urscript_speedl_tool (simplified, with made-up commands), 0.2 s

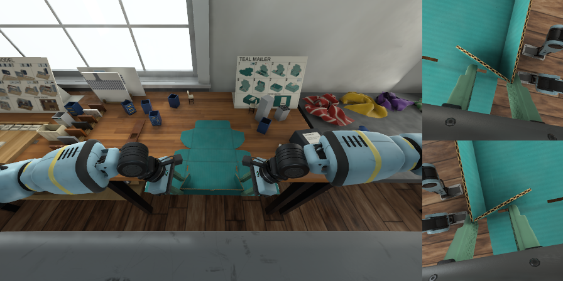R 120 505 202, -43 90 3, 1 -3 100, 40. L -113 504 205, 43 90 3, 1 2 -100, 40. Base. Head 0 50. Camera 1361, 0 77 64, 100 0 0

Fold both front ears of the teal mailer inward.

right: speedl(in_tool([-0.122, -0.002, -0.070, 0.00, 0.00, 0.00]), a=5)
right: rq_move(161)
left: speedl(in_tool([-0.116, 0.001, -0.070, 0.00, 0.00, 0.00]), a=5)
left: rq_move(163)
set_base([0.000, 0.000, 0.00])
set_head([0.00, 0.00])
